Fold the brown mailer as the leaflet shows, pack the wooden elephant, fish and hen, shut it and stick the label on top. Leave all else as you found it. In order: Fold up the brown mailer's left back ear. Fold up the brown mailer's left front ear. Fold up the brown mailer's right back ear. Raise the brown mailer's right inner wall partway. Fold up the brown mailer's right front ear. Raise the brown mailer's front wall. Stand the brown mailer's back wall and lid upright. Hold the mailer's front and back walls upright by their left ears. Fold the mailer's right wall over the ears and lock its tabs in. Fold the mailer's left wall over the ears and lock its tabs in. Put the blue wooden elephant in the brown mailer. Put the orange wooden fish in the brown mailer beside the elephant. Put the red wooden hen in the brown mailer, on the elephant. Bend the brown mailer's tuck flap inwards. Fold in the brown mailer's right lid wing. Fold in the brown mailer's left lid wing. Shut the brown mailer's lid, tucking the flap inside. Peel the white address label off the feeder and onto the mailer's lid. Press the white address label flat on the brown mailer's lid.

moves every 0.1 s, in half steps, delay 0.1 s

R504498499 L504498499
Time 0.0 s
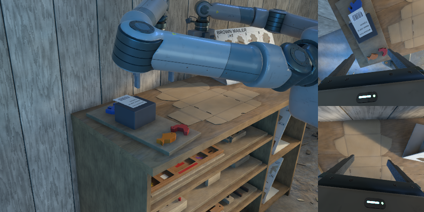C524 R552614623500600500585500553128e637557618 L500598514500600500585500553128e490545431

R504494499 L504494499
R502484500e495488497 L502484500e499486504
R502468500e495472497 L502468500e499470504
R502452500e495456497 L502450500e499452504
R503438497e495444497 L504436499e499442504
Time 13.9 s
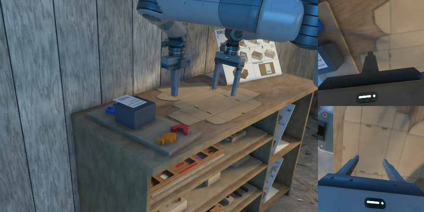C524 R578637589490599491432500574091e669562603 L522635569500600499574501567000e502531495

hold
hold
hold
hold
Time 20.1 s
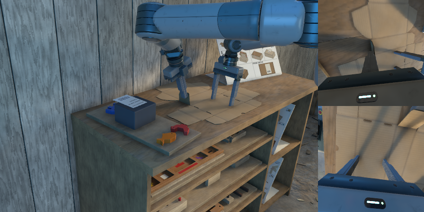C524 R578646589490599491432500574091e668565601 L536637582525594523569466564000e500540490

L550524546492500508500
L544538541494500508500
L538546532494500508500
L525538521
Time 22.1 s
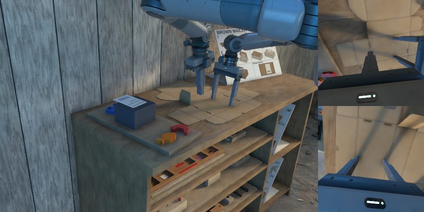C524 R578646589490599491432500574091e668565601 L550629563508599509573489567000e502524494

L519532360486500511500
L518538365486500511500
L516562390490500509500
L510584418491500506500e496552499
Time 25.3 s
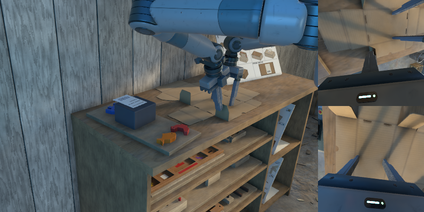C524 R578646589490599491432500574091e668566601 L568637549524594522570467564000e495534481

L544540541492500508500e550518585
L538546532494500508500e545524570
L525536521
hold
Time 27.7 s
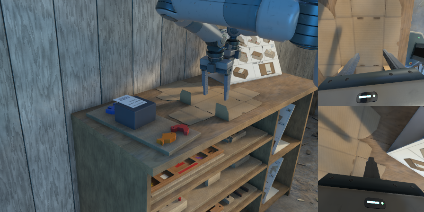C524 R592639633498600499565502576000e673558605 L568637579511599509575497434091e515529511

R502558508 L502558510
R490536490502506500500 L500542502
R479516478 L500532500
R479494478 L502520498
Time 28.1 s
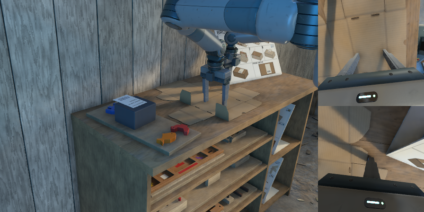C524 R591647634500600500573500568000e670563602 L569646581510599509568499427091e519536515

R484482483 L502518498
R484468483
R479456478
R473450473
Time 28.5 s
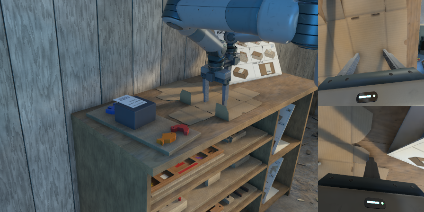C524 R590643633501600502574498568000e668562603 L569646581509599509568500427091e519536515

R471452470
R489466486492498508500
R510486508485498514500
R525518521480498521500
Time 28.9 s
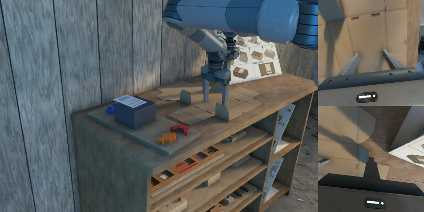C524 R588637631498600499573502568000e669559603 L569646581510599509568500427091e519536515

R529540526477500524500 L502518498
R520548518481500523500
R505542505486500518500
R490524490491500512500
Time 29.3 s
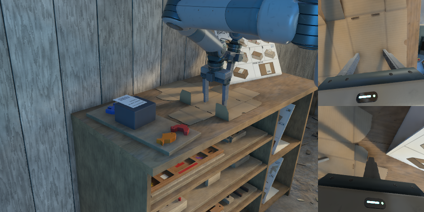C524 R592643634488599488572517567000e674564603 L569646581510599509568500427091e519536515

R477506479491500512500e495510495
R474486477484500518500e502506498
R477472479477500524500
R471464470480500521500
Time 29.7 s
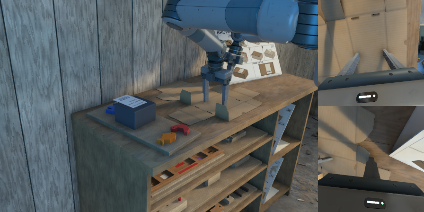C524 R590644633480596482570527565000e676566602 L569646581510599509568500427091e519536515

R462460461
R452462451
R448470450502500498500
R448482450505500495500
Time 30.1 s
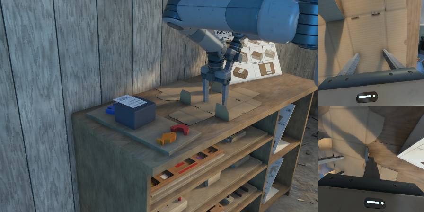C524 R584638627473593475568537563000e677566603 L569646581510599509568500427091e519536515

R448496450506500492500
R448510450508500492500
R450524454508500492500
R455538457508498492500e447508483
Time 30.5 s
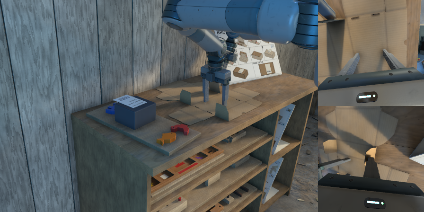C524 R576638619477595479570531565000e671566602 L569646581510599509568500427091e519536515

R463546465506500492500
R476536477
hold
hold
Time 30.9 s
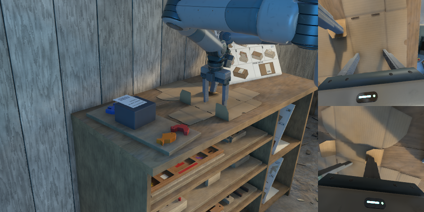C524 R570644614481597482571526566000e663568599 L569646581510599509568500427091e519536515

hold
R500502498
hold
hold
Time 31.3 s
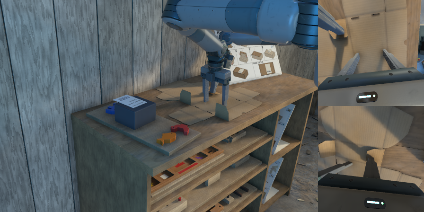C524 R570644614481597482571526566000e663568599 L569646581510599509568500427091e519536515

hold
hold
R498452498502498500500
R501410496503498497500
R530392489507500494500
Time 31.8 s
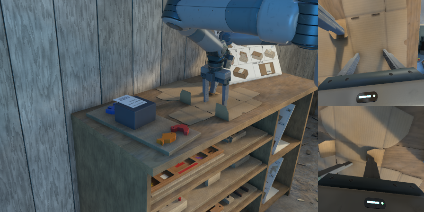C524 R570643614481597483571526566000e663567599 L569646581510599509568500427091e519536515

R570412482508500490500
R609446483511500485500e589466529
R635476490513500485500e604476525
R641500517511500485500e605482519
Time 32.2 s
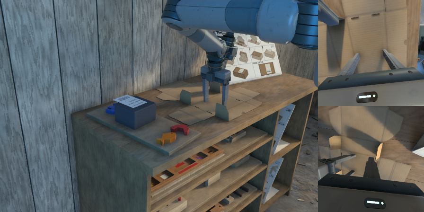C524 R581628612486598489572518567000e676559605 L569646581510599509568500427091e519536515

R640514546509500486500e599488512
R635522570507500486500e590488508
R631526581508500488500
R628526586509500488500
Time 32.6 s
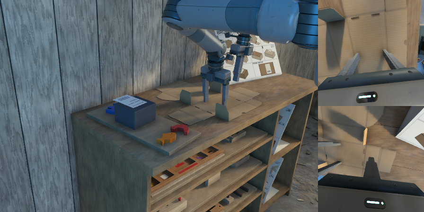C524 R600629617492600494573510568000e689557606 L569646581510599509568500427091e519536515

R624532585510500490500
R600558570508500490500
R573586549
R541588528503500495500
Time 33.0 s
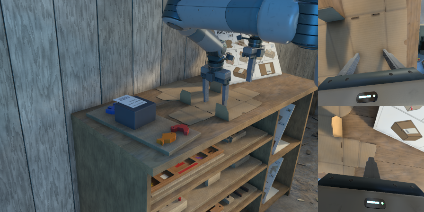C524 R620635630498600499573503568000e702557606 L569646581510599509568500427091e519536515

R517570512
R494540493
R479516480
R479494478e486498501
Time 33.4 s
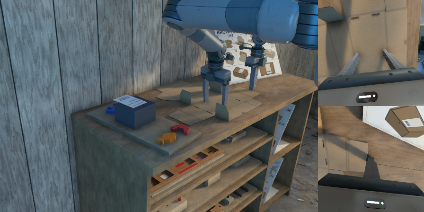C524 R625647634500600499573501568000e703562605 L569646581510599509568500427091e519536515

R481480480e487488505
R484462485
R479450480
R469442470
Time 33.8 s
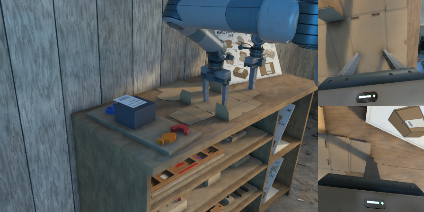C524 R623645632501600501573499568000e702561605 L569646581509599509568500427091e519536515

R463442463
R466456467
hold
hold
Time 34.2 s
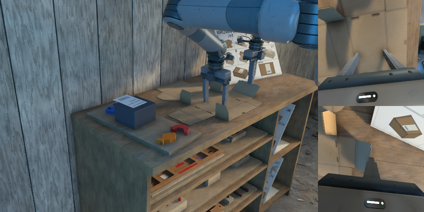C524 R620636629501600501573498568000e700557606 L569646581509599509568500427091e519536515

hold
hold
hold
hold
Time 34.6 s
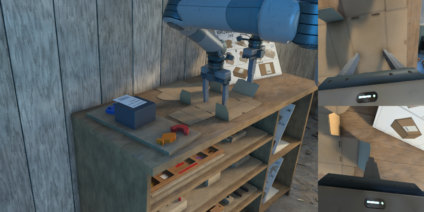C524 R619634628501600501573499568000e700557606 L569646581509599509568500427091e519536515

hold
R513514511494498508500
R532526532487498513500
R539544538480498521500
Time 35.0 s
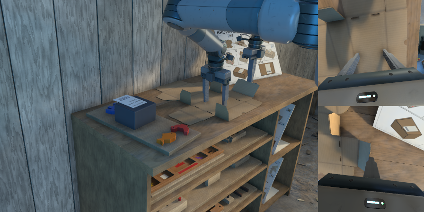C524 R619634628500600501573500568000e700557606 L569646581510599509568500427091e519536515

R532554534479500523500
R519552518482500520500
R505542503486500518500
R489524488482500520500
